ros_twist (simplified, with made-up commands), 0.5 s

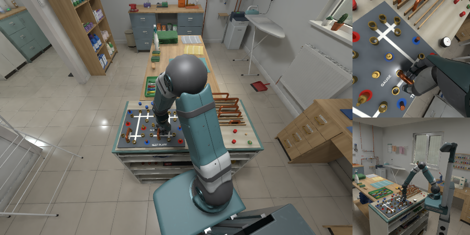R 478 89 80, 22 56 -80, -29 -74 -60, 24, tips 15 27 125, 23 66 125, 7 66 126. Base. Head -21 51. Camera 11 146 792, 58 -22 -78, -35 -94 0

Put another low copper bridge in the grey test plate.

twist: {linear: {x: 0.000, y: 0.000, z: 0.000}, angular: {x: 0.00, y: 0.00, z: 0.00}}
gripper: {position: 0.000}
thumb: {thumb_x: 0.000, thumb_y: 0.016, thumb_z: -0.003}
index: {index_x: 0.000, index_y: -0.010, index_z: -0.002}
middle: {middle_x: -0.001, middle_y: -0.013, middle_z: -0.003}
cmd_vel: {linear: {x: 0.000, y: 0.000}, angular: {z: 0.000}}
head: {pan: 0.00, tilt: 0.00}
